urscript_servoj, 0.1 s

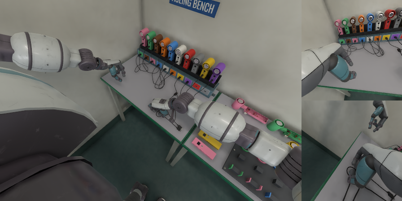R joints 64 18 -93 94 61 -38 -10, 477 229 -1, 1 8 -100, 5 100 8, 8, tips 24 38 132, 26 79 136, 8 54 92. L joints 59 92 -85 109 53 -15 63, 518 534 124, 10 -33 -94, -97 -23 -2, 11, tips 21 -36 153, 23 -81 154, 9 -54 93. Torso joints 554. Base. Camera 107 38 743, 48 31 -82, 54 -84 0
servoj([1.1203, 0.3121, -1.6224, 1.6456, 1.0579, -0.6703, -0.1785]) # right
rq_move(238) # right
set_thumb([0.024, 0.038, 0.132]) # right
set_index([0.026, 0.079, 0.136]) # right
set_middle([0.008, 0.054, 0.092]) # right
servoj([1.0289, 1.6129, -1.4826, 1.9006, 0.9195, -0.2584, 1.0967]) # left
rq_move(231) # left
set_thumb([0.021, -0.036, 0.153]) # left
set_index([0.023, -0.081, 0.154]) # left
set_middle([0.009, -0.054, 0.093]) # left
set_torso([0.554])
set_base([0.000, 0.000, 0.0000])

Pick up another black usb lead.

servoj([1.1180, 0.3118, -1.6229, 1.6421, 1.0570, -0.6644, -0.1820]) # right
rq_move(251) # right
set_thumb([0.025, 0.043, 0.133]) # right
set_index([0.027, 0.074, 0.136]) # right
set_middle([0.008, 0.054, 0.093]) # right
servoj([1.0296, 1.6131, -1.4811, 1.8999, 0.9239, -0.2579, 1.0928]) # left
rq_move(230) # left
set_thumb([0.021, -0.035, 0.153]) # left
set_base([0.000, 0.000, 0.0002])
